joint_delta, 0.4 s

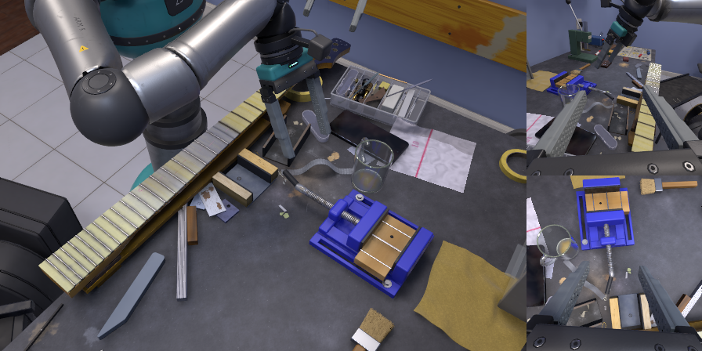R joints 87 34 -83 124 -116 102 99, 409 -77 162, 45 -12 -89, -24 -97 1, 70. L joints -13 39 31 124 120 -80 135, 299 173 214, 29 -94 -17, -93 -31 18, 80. Torso joints 156. Camera 664 -551 719, -37 51 -77, 81 58 0

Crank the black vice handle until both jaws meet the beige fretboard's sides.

R503496501496502503498500 L501501501500501500501500
